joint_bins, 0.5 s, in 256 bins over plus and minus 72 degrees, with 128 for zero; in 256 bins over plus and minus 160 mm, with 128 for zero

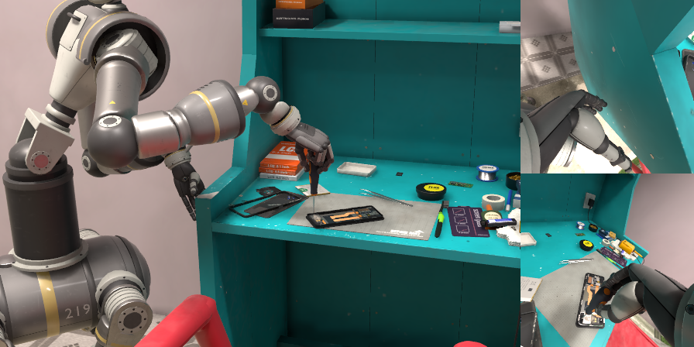R joints -24 59 63 127 61 -63 49, 516 -486 869, 14 19 -97, 84 -54 1, 14, tips 13 25 104, 21 52 106, 6 49 105, -8 37 47, -18 35 42. L joints 33 -1 -69 120 0 -86 132, 356 -233 727, -15 -90 -41, -48 -30 83, 81, tips 13 10 103, 18 -89 104, 3 -89 105, -11 -90 102, -24 -88 86. Torso joints 112. Camera -230 -1834 1407, 39 86 -34, 90 -43 -3

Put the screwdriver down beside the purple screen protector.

132 131 121 137 105 108 172 0 128 128 128 128 128 128 128 128 128 128 128 128 128 128 128 128 128 128 128 128 128 128 255 128 128 128 128 128 128 128 128 128 128 128 128 128 128 128 128
